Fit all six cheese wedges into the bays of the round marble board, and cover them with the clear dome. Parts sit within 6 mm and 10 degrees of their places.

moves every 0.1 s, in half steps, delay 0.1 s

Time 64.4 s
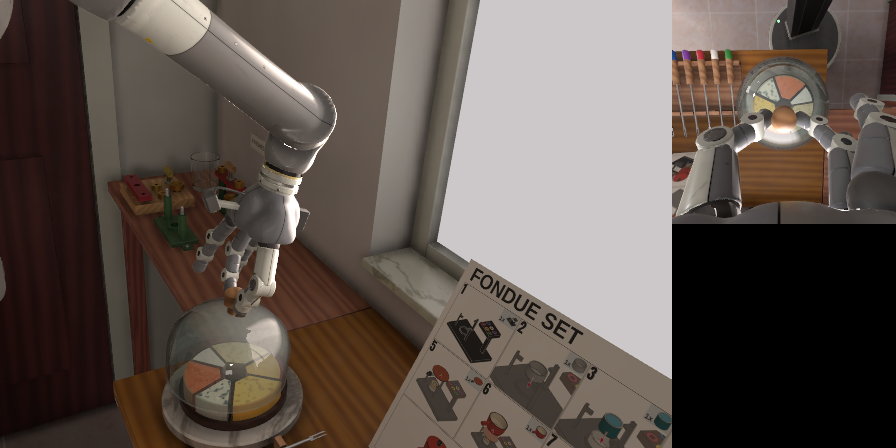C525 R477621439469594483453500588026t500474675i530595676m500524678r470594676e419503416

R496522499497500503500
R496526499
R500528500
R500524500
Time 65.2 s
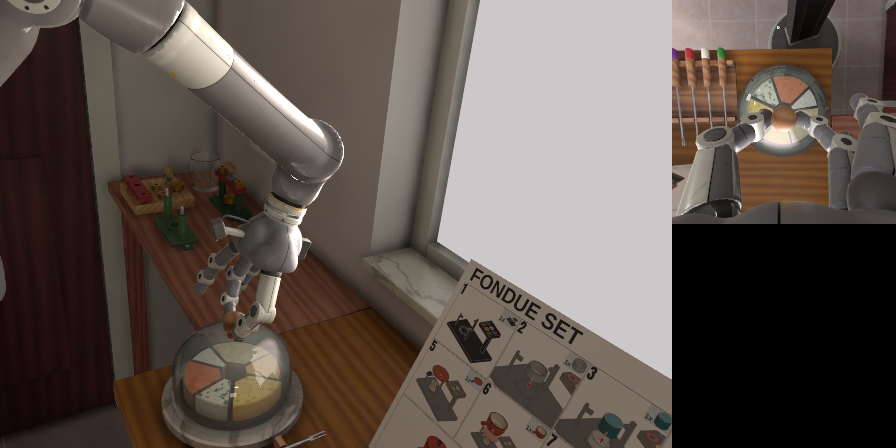C525 R476632438467592482453500588026t500474675i530595676m500524678r470594676e427510417

hold
Rt500515495m500475490
R498498499t500506498m500490497
Rt500499500m500501500
R499494502t500498500m500502500
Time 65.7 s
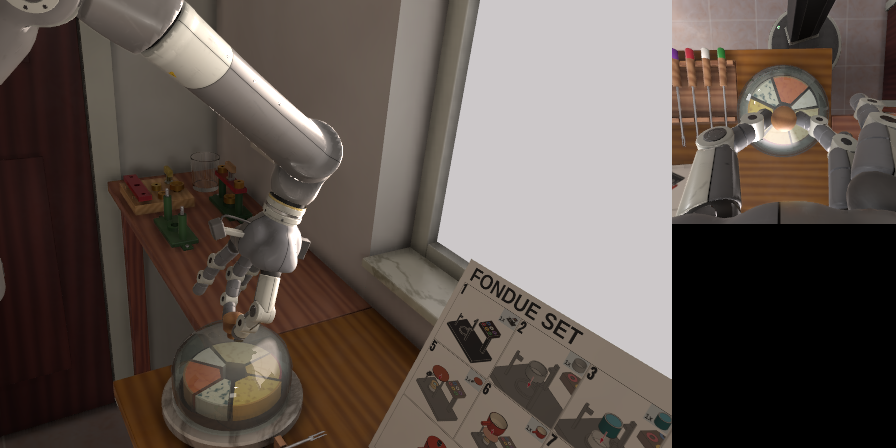C525 R476632438467593482453500588027t500473676i530595676m500524678r470594676e427510417

R499488502t500497500m500503500
R497476501t500497500m500503500
R490450499t500489500i500514493m500511500r500513494
R482426498t500481500i500517491m500519500r500517491e454464497
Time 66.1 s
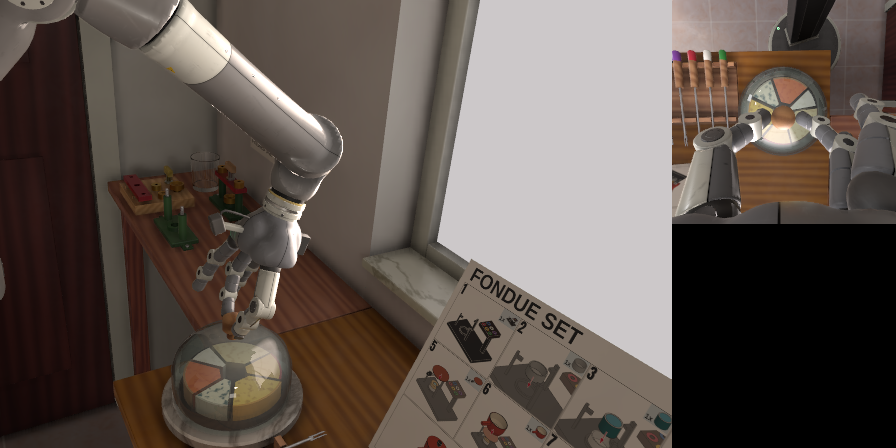C525 R476629438467592481453501588034t500470676i530595676m500527678r470594676e426508417

R472418497t500475500i500517490m500524500r500520488e446460497
R468426495t500472500i500516489m500527500r500518488
R477452499t500474500i500514490m500527500
R487478500t500473499i500510492m500528499r500508493
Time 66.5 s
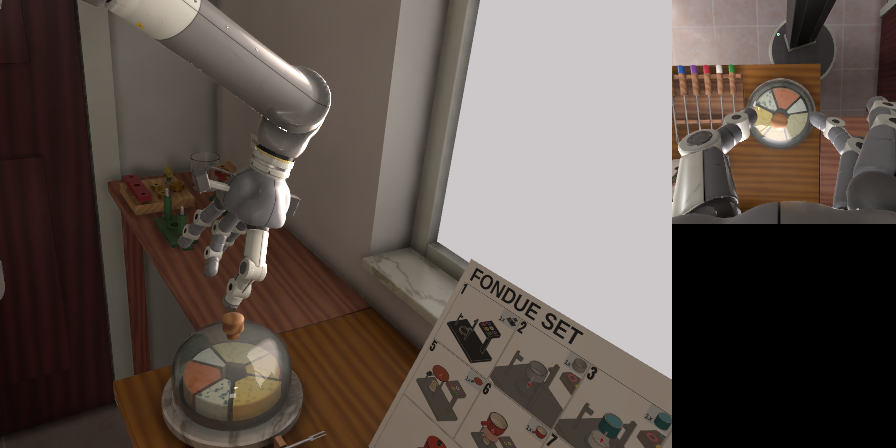C525 R471612438467593481452501588081t500447676i530614665m500552679r470616664e414499417

Rt500471499m500527499
Rt500478500i500502498m500519500r500503497
R500500500t500488501i500504496m500512500r500503497
Ri500504496m500505500r500503497
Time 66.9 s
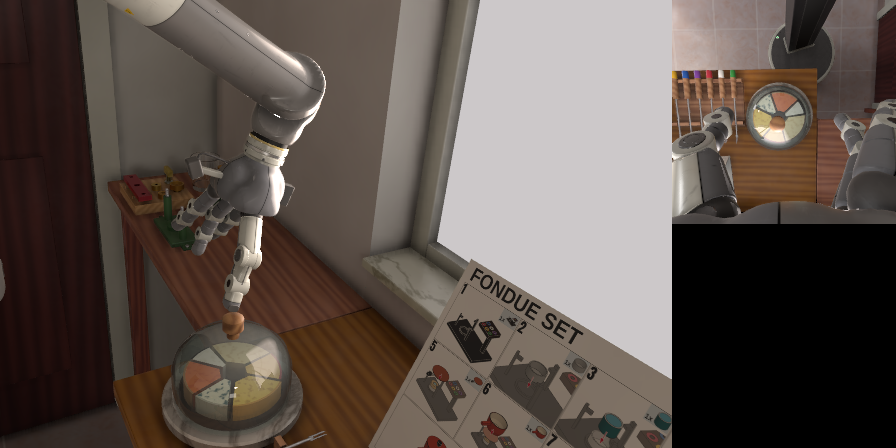C525 R469609438467592481453501588147t500414676i530622660m500586678r470620661e412498417

Rt500496499r500503497
Ri500504496r500503497
Ri500503497r500503497
hold
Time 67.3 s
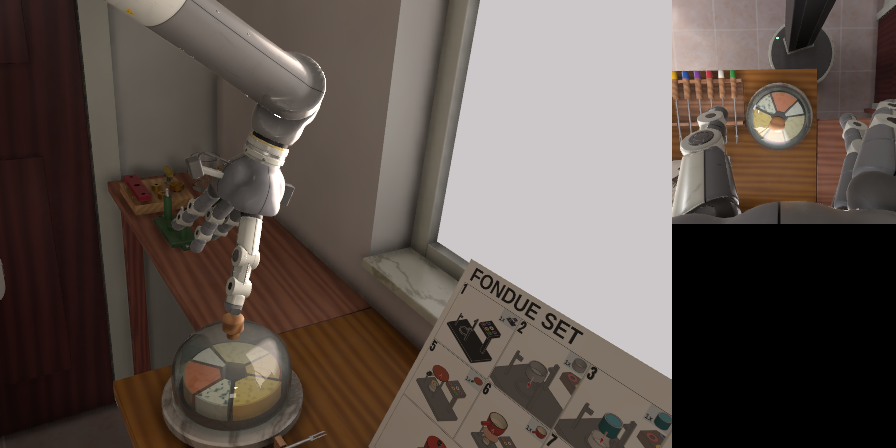C525 R469609438467592481453501588152t500409676i530622660m500591678r470619662e412498417

Rr500503497
hold
Ri500503497
hold
Rr500506495
Ri500503497
hold
